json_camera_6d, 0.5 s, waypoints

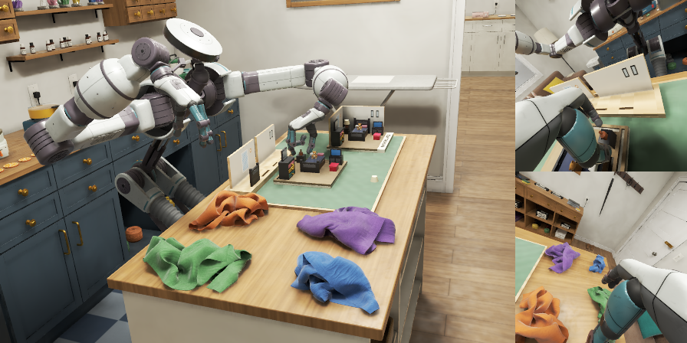R -185 -102 1407, 8 94 34, 68 20 -71, 119, tips 21 -14 152, 30 130 154, 6 130 155. L 168 -82 1940, 2 94 33, 97 -9 21, 24, tips 21 -26 153, 22 -89 154, 9 -54 91. Base. Camera 670, -7 -94 -34
{"right": {"position": [-0.185, -0.102, 1.407], "rotation": [0.730, -0.290, 0.619, 0.678, 0.198, -0.708], "gripper": 0.119, "thumb": [0.021, -0.014, 0.152], "index": [0.030, 0.130, 0.154], "middle": [0.006, 0.130, 0.155]}, "left": {"position": [0.168, -0.082, 1.940], "rotation": [-0.227, -0.316, 0.921, 0.974, -0.089, 0.209], "gripper": 0.024, "thumb": [0.021, -0.026, 0.153], "index": [0.022, -0.089, 0.154], "middle": [0.009, -0.054, 0.091]}, "base": [0.000, 0.000, 0.000]}

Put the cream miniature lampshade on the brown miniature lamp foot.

{"right": {"position": [-0.185, -0.101, 1.407], "rotation": [0.730, -0.290, 0.619, 0.678, 0.198, -0.708], "gripper": 0.119, "thumb": [0.021, -0.014, 0.152], "index": [0.030, 0.130, 0.154], "middle": [0.006, 0.130, 0.155]}, "left": {"position": [0.171, -0.107, 1.927], "rotation": [-0.235, -0.315, 0.920, 0.972, -0.091, 0.217], "gripper": 0.024, "thumb": [0.021, -0.026, 0.153], "index": [0.022, -0.089, 0.154], "middle": [0.009, -0.054, 0.092]}, "base": [0.000, 0.000, 0.000]}
